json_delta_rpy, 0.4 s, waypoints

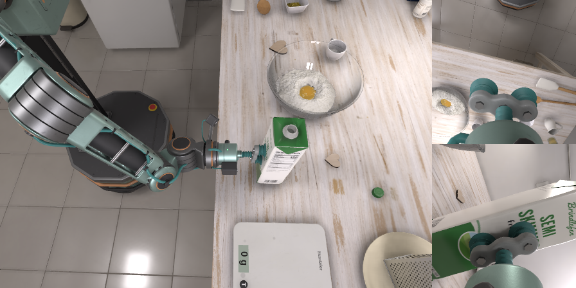R 698 -450 943, 100 1 0, 0 -2 100, 0. L 515 -1 1179, 0 0 -100, 0 100 0, 40. Camera 634 -738 1562, -7 45 -89, 100 4 -6

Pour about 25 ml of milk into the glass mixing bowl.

{"right": {"position": {"x": -2.6, "y": 0.1, "z": 20.6}, "rotation": {"roll": -0.1, "pitch": -0.7, "yaw": 0.0}}, "left": {"position": {"x": -1.4, "y": 0.8, "z": 0.6}, "rotation": {"roll": 0.0, "pitch": -0.1, "yaw": 0.0}}}
